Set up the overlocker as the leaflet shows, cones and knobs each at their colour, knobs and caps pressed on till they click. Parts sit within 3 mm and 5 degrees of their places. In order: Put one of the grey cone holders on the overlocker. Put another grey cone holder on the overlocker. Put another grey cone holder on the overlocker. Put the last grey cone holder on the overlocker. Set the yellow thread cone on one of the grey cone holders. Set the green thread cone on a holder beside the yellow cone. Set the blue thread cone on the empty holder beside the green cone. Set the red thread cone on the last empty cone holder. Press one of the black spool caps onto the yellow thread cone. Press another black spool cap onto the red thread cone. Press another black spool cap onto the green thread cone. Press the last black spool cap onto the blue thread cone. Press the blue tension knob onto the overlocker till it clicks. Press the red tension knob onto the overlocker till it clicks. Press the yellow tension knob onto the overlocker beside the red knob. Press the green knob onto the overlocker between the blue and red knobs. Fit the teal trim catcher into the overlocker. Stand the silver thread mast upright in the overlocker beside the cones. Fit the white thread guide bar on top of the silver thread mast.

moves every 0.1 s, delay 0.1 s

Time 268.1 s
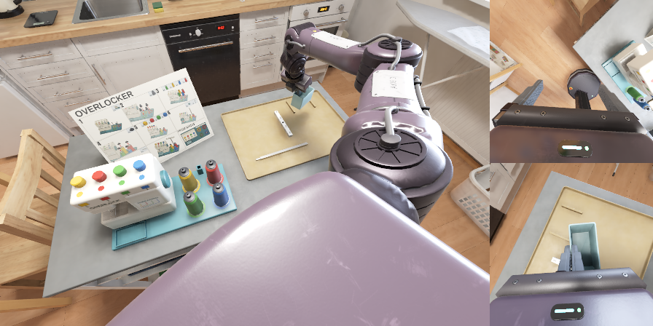C558 R555635432534586537574500432002e567556344 L355581243503600497549501587110e398498184 E456557

R470460487500489500500e503489498
R459471484500486500500e500492500
R452481481500484499500e496497502
R449488480500483500500e494499503
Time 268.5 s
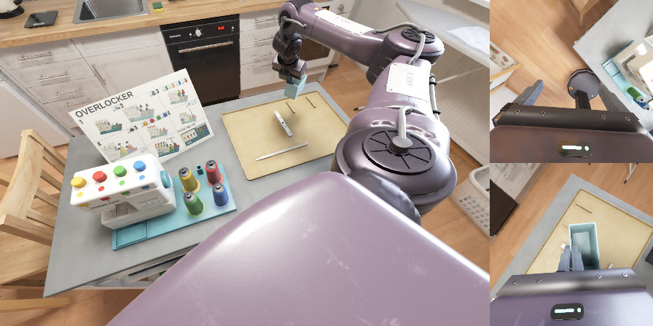C558 R540620426526586543585500447002e571551342 L355581243503600497549501587110e398498185 E456557

R448491480500482500500e492499504
R449491479499482500500
R449491478499482500500
R449491478500482501500
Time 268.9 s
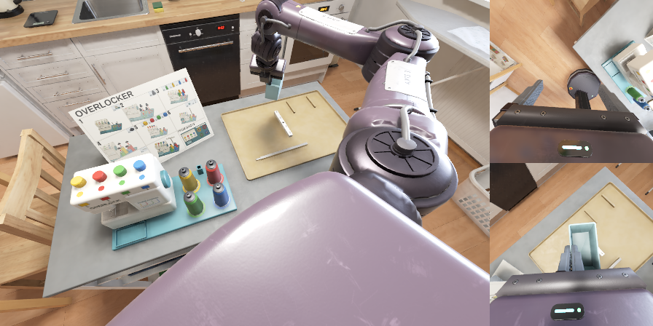C558 R517616418514587548596500472002e569551343 L355581243503600497549501587110e399498184 E456557

R449491478500482501500
R450491476500482500500
R451491474500481500500
R451491473500481500500
